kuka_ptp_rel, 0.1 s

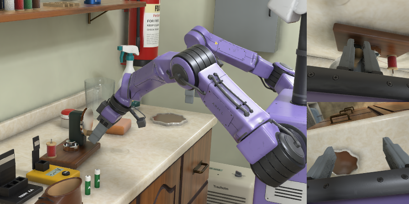R joints 110 70 95 101 44 145 155, 463 -363 132, 0 0 -100, 0 100 0, 94. L joints 133 -8 35 73 -43 -54 82, 659 9 54, 56 8 -83, -13 99 1, 18. Torso joints 633. Camera -73 1346 561, 36 -90 -25, -92 -38 4

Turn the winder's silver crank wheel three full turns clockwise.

R: PTP_REL {A1 -0.03, A2 0.05, A3 0.00, A4 -0.04, A5 0.02, A6 -0.05, A7 -0.05}
L: PTP_REL {A1 1.10, A2 0.95, A3 0.36, A4 0.22, A5 0.94, A6 -1.05, A7 -0.92}
L: GRIP(16.8)
